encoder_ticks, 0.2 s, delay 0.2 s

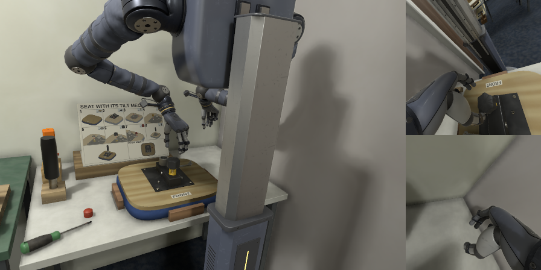R joints 20 19 -34 91 -10 -94 83, 531 -244 220, 0 0 -100, 57 -82 0, 41, tips 15 19 124, 24 75 125, 6 75 125, -10 40 66, -22 39 59. L joints 62 26 -106 102 97 -63 -89, 277 44 222, 0 0 -100, 92 38 0, 65, tips 15 -7 124, 24 -87 126, 6 -86 126, -10 -40 66, -21 -39 59. Torso joints 924. Base. Camera -580 408 589, 82 -47 -31, -47 -88 8
2274,2270,1665,3085,1933,973,2997,41,15,19,124,24,75,125,6,75,125,-10,40,66,-22,39,59,2753,2348,840,3203,3157,1332,1031,65,15,-7,124,24,-87,126,6,-86,126,-10,-40,66,-21,-39,59,924,0,0,2048

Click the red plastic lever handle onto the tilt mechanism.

2270,2272,1665,3094,1932,970,2998,40,15,20,124,24,75,125,6,75,125,-10,41,65,-22,39,59,2754,2350,840,3213,3154,1333,1039,65,15,-6,124,24,-87,126,6,-86,126,-10,-40,66,-21,-39,60,924,-4,0,2048
